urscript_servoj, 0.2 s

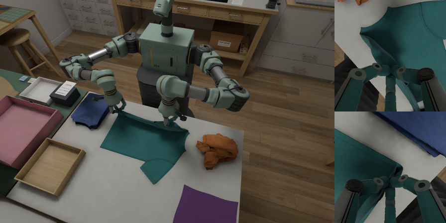R joints 87 41 -76 122 139 -127 -54, 411 -173 78, 0 0 -100, -100 0 0, 3, tips 0 -11 143, 8 4 142, -8 5 142. L joints 99 33 -77 109 -125 131 30, 446 137 157, 0 0 -100, 100 -1 0, 1, tips 0 10 143, 8 -3 142, -7 -3 142. Torso joints 261. Base. Camera 885 267 863, -56 -17 -81, -29 96 0
servoj([1.5170, 0.7230, -1.3195, 2.1299, 2.4332, -2.2140, -0.9429]) # right
rq_move(250) # right
set_thumb([0.000, -0.011, 0.143]) # right
set_index([0.008, 0.004, 0.142]) # right
set_middle([-0.008, 0.005, 0.142]) # right
servoj([1.7197, 0.5839, -1.3431, 1.9080, -2.1893, 2.2903, 0.5234]) # left
rq_move(252) # left
set_thumb([0.000, 0.010, 0.143]) # left
set_index([0.008, -0.003, 0.142]) # left
set_middle([-0.007, -0.003, 0.142]) # left
set_torso([0.261])
set_base([0.000, 0.000, 0.0000])

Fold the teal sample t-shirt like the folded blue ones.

servoj([1.5536, 0.7355, -1.3312, 2.1816, 2.4671, -2.1989, -0.9055]) # right
rq_move(219) # right
set_thumb([0.000, 0.011, 0.128]) # right
set_index([-0.019, -0.011, 0.119]) # right
set_middle([0.018, -0.010, 0.120]) # right
servoj([1.7410, 0.6033, -1.2921, 2.0170, -2.1430, 2.3357, 0.6018]) # left
rq_move(219) # left
set_thumb([0.000, -0.011, 0.129]) # left
set_index([-0.019, 0.011, 0.120]) # left
set_middle([0.019, 0.011, 0.120]) # left
